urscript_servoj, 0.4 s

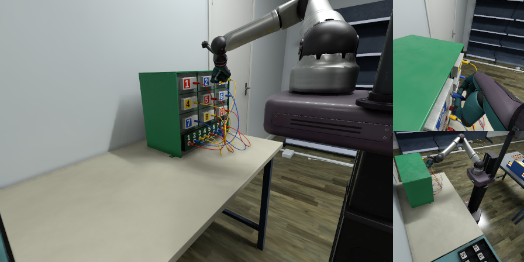R joints 71 61 74 102 66 -72 -37, 579 -290 349, 51 -6 -86, -5 -100 3, 0, tips 17 35 106, 19 56 108, 7 45 62, -10 43 56, -22 42 51. Torso joints 865. Base. Camera -9 576 418, 61 -73 -31, -77 -63 -3
servoj([1.2362, 1.0621, 1.2990, 1.7761, 1.1487, -1.2504, -0.6506])
rq_move(254)
set_thumb([0.017, 0.035, 0.106])
set_index([0.019, 0.056, 0.108])
set_middle([0.007, 0.045, 0.062])
set_ring([-0.010, 0.043, 0.056])
set_little([-0.022, 0.042, 0.051])
set_torso([0.865])
set_base([0.000, 0.000, 0.0000])

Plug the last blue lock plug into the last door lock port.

servoj([1.1994, 1.0666, 1.2955, 1.7318, 1.1562, -1.2547, -0.6654])
rq_move(255)
set_thumb([0.022, 0.058, 0.092])
set_index([0.024, 0.035, 0.093])
set_middle([0.007, 0.044, 0.063])
set_ring([-0.010, 0.042, 0.056])
set_little([-0.021, 0.041, 0.052])
set_base([0.000, 0.000, 0.0001])
